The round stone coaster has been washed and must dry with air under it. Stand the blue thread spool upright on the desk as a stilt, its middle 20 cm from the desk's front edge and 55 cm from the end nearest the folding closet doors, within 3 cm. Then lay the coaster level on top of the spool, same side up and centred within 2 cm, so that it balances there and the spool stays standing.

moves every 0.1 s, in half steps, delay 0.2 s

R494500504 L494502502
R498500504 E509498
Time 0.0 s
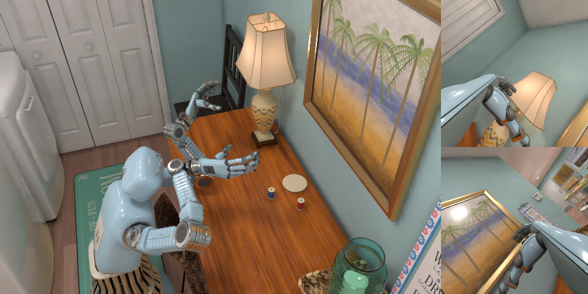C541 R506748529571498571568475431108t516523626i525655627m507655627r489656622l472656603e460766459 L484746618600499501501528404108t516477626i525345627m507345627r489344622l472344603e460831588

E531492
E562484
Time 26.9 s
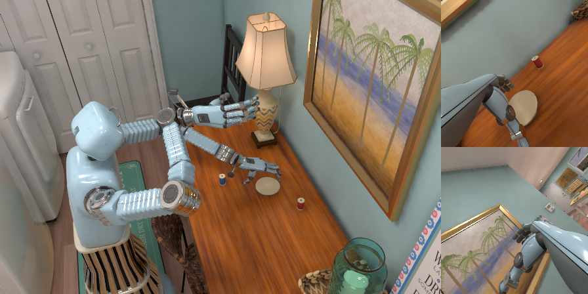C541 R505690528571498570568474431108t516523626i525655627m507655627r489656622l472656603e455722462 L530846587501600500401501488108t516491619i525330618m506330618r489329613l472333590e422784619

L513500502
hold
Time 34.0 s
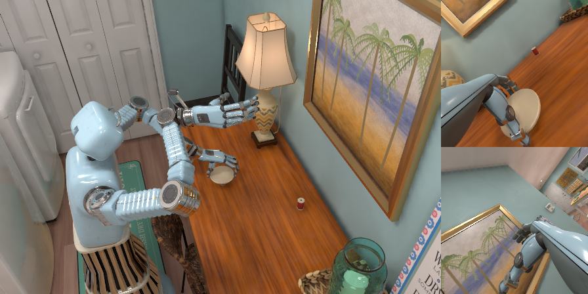C541 R505690528571498570568474431108t516523626i525655627m507655627r489656622l472656603e455722462 L484842599502600501401502488107t516476626i536354629m514351628r489345622l472346605e387777647

L499498502t500506498i501496500m500496500r500494497l499495496
L499496502t500507496i497490497m497492497r500496498l499494495
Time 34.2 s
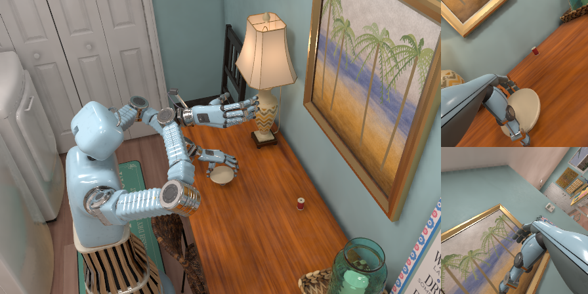C541 R505690529571498570568474431108t516523626i525655627m507655627r489656622l472656603e455722462 L484842599502600501401502488108t517476626i536352629m514349628r489344622l473347606e386777647

L496486500i491489496m496492496
L492476503i491494497m494495498
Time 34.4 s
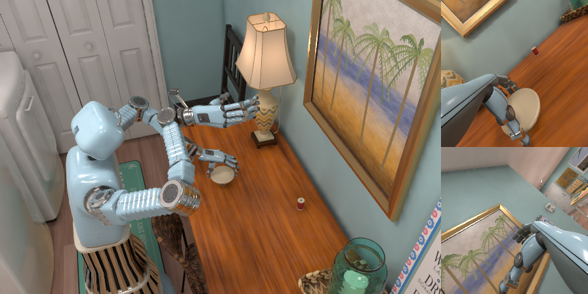C541 R505690529571498570568474431108t516523626i525655627m507655627r489656622l472656603e455722461 L484842599502600501401502488108t517476627i536349629m514346628r489341621l472344603e386777647

L492458507t499510498i494499499m496499500
L495444515t499509499i497501500
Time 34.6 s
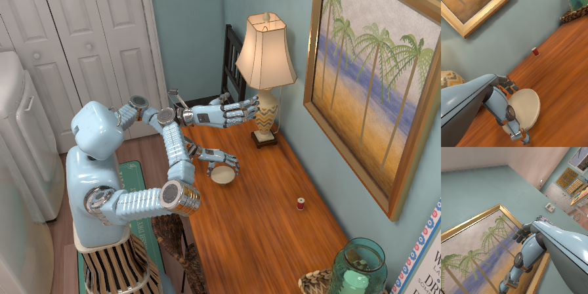C541 R505690528571498570568474431108t516523626i525655627m507655627r489656622l472656603e455722461 L483840598502600501401502488108t517473626i532342626m511341625r489339620l472341600e386776647

L496444540m499501500
L497448565i499500500e497448505
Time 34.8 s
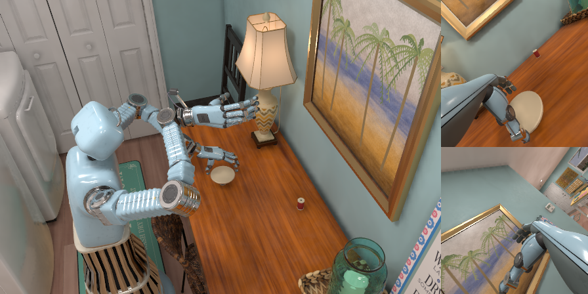C541 R505690528571497570568474431108t516523626i525655627m507655627r489656622l472656603e455722461 L483835599502600501401502488108t517474626i527340625m508339625r489339620l471341600e385773648

L496458576
L495468573
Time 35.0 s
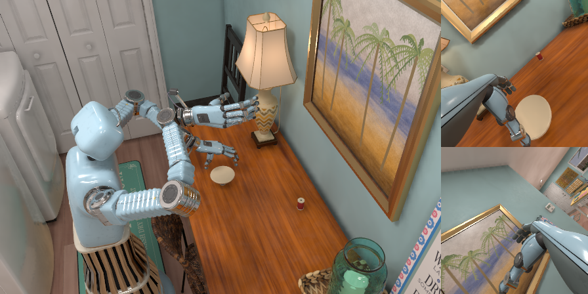C541 R505690528571497570568474431108t516523626i525655627m507655627r489656622l472656603e455722462 L482828602502600501401502488108t517477626i525341625m507340625r489339620l471341600e382768649

L495478564
L496482554
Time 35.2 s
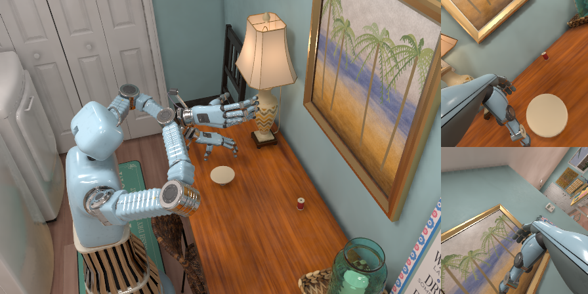C541 R505690528571497570568474431108t516523626i525655627m507655627r489656622l472656603e455722462 L482824608502600501401502488108t517477626i525341625m507340625r489339620l471341600e378762651

L496486540
L497490530
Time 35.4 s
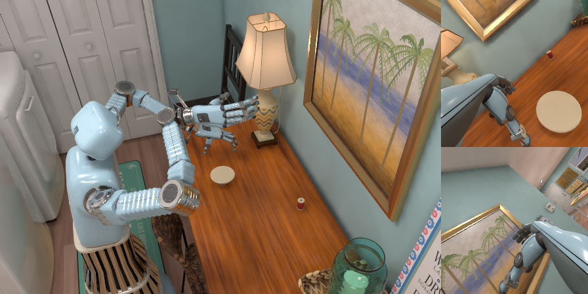C541 R505690529571498570568474431108t516523626i525655627m507655627r489656622l472656603e455722462 L481820618502600500401502488108t517477626i525341625m507340625r489339620l471341600e374758651

L497496516
hold
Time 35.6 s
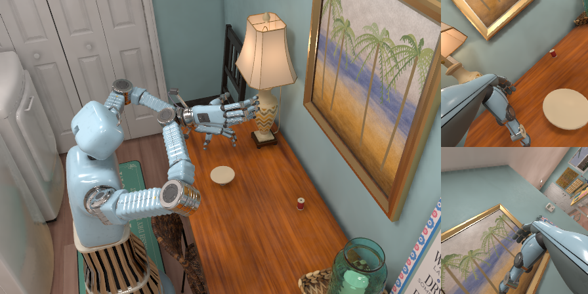C541 R505690529571498570568474431108t516523626i525655627m507655627r489656622l472656603e455722461 L481818622502600500401502488108t517477626i525341625m507340625r489339620l471341600e372756652

hold
hold
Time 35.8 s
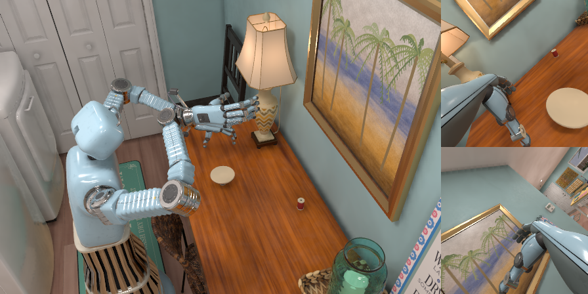C541 R505690528571498570568474431108t516523626i525655627m507655627r489656622l472656603e455722461 L481817624502600500401502488108t517477626i525341625m507340625r489339620l471341600e371755652

hold
hold
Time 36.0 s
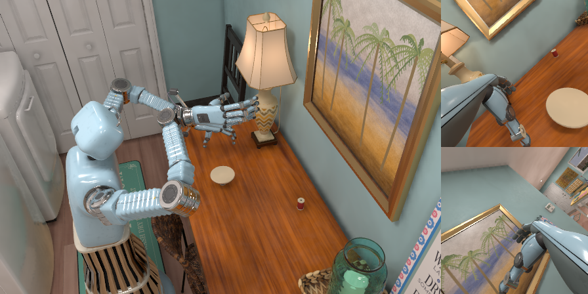C541 R505690528571497570568474431108t516523626i525655627m507655627r489656622l472656603e455722461 L481817624502600501401502488108t517477626i525341625m507340625r489339620l471341600e371755652

hold
hold
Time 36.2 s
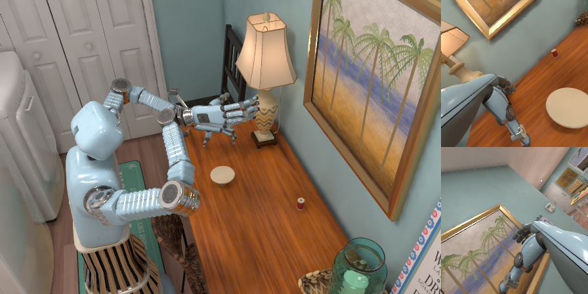C541 R505690528571498570568474431108t516523626i525655627m507655627r489656622l472656603e455722461 L481817624502600501401502488108t517477626i525341625m507340625r489339620l471341600e371755652

L499502502
hold
hold
